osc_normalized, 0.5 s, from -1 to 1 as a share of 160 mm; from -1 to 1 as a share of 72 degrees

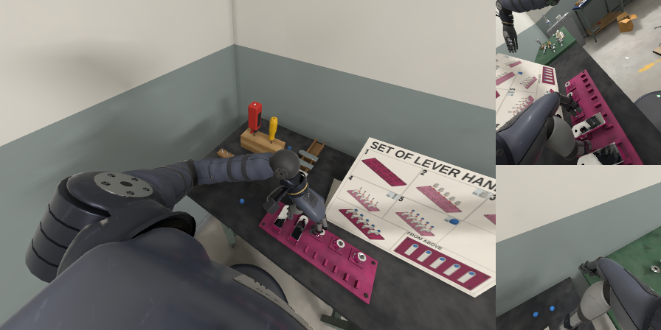R 617 -614 1127, 38 57 -73, 70 -69 -17, 96, tips 15 -12 123, 21 106 124, 4 106 125, -13 107 122, -28 104 102. L 345 6 953, -3 0 -100, -6 100 0, 55, tips 15 -12 125, 24 -82 125, 6 -82 125, -10 -40 61, -21 -39 55. Base. Head 35 52. Camera 111 42 1458, 50 35 -79, 57 -82 0

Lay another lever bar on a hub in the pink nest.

[0.000, 0.000, 0.000, 0.000, 0.000, 0.000, -1.00, 0.000, 0.000, 0.000, 0.000, 0.000, 0.000, 0.000, 0.000, 0.000, 0.000, 0.000, 0.000, 0.000, 0.000, 0.000, 0.754, 0.197, 0.072, 0.003, -0.009, 0.412, -0.17, 0.000, 0.000, 0.000, 0.000, 0.000, 0.000, 0.000, 0.000, 0.000, 0.000, 0.001, 0.017, -0.003, 0.002, 0.020, 0.000, 0.000, 0.000, 0.000, 0.000]
